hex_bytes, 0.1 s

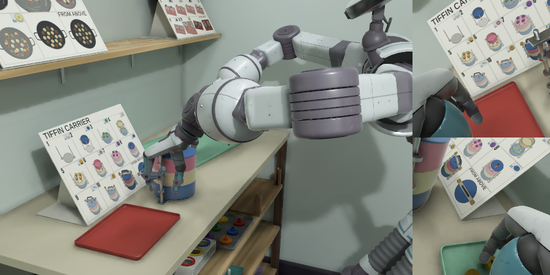R -86 589 1656, -1 100 0, -96 -1 -27, 23, tips 22 28 153, 23 88 155, 8 54 93. L -114 499 1165, -1 100 -1, 97 0 -24, 28, tips 21 -25 153, 22 -91 155, 9 -54 93. Base. Camera 635, 0 29 96, 100 -1 0

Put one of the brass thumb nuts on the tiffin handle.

80080683580F80D7FFCF5800800800800800800800800800800800800800800800C46800800800800800800800800800800800800
